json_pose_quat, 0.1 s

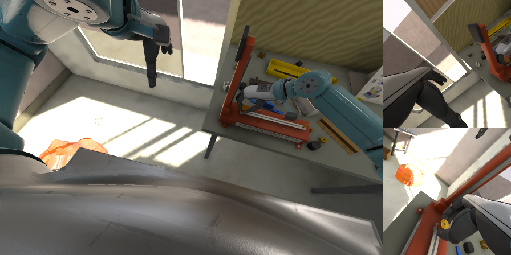R 477 -114 883, 3 7 -100, 29 95 7, 18, tips 15 28 124, 24 61 125, 7 61 124. L 387 158 1107, 0 0 -100, -100 0 0, 96, tips 15 12 123, 21 -106 124, 4 -106 125. Base. Camera 121 14 1360, 42 10 -90, 24 -97 0
{"right": {"position": [0.477, -0.114, 0.883], "rotation": [0.009, 0.149, 0.988, 0.035], "gripper": 0.018, "thumb": [0.015, 0.028, 0.124], "index": [0.024, 0.061, 0.125], "middle": [0.007, 0.061, 0.124]}, "left": {"position": [0.387, 0.158, 1.107], "rotation": [0.001, 0.707, -0.707, 0.000], "gripper": 0.096, "thumb": [0.015, 0.012, 0.123], "index": [0.021, -0.106, 0.124], "middle": [0.004, -0.106, 0.125]}, "base": [0.000, 0.000, 0.000]}

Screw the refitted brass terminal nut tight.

{"right": {"position": [0.477, -0.113, 0.883], "rotation": [0.015, 0.359, 0.932, 0.037], "gripper": 0.003, "thumb": [0.016, 0.037, 0.121], "index": [0.023, 0.056, 0.123], "middle": [0.006, 0.057, 0.123]}}
